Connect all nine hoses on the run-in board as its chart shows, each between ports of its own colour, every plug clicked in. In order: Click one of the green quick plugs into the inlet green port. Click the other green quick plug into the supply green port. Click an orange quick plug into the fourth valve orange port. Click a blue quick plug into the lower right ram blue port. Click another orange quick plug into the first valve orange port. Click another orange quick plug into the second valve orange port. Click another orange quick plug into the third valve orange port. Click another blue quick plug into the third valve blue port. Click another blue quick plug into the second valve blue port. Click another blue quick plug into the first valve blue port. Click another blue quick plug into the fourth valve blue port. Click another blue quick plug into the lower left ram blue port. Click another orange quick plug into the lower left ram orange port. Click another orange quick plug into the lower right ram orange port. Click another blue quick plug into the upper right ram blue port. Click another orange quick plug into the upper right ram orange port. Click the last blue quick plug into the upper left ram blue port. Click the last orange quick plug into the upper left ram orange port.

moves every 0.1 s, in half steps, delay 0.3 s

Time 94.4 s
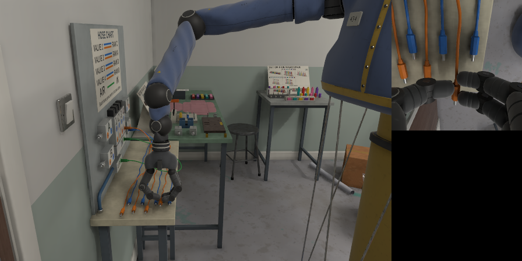C518 R472637478500598483600500499003t500485658i515509660m485513660e503490578

R488434527500540500500m500490495
R487436531500540500500t500511494i500491495
R483444537502540499500i500490494m500489494
R478456543502540499500t500512493
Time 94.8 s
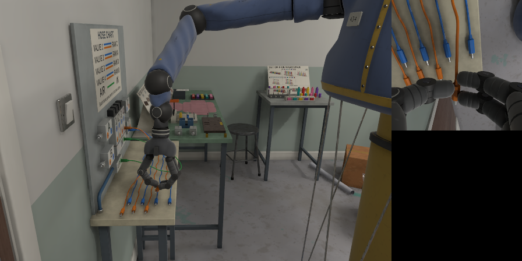C518 R469625483495598483597501477003t500485658i515509660m485513661e504484586

R474470551500540500500i500489494m500488494
R471480559500540500500e519500543
R467486565500540500500t500513492i500488493m500487493
R466486563500538500500
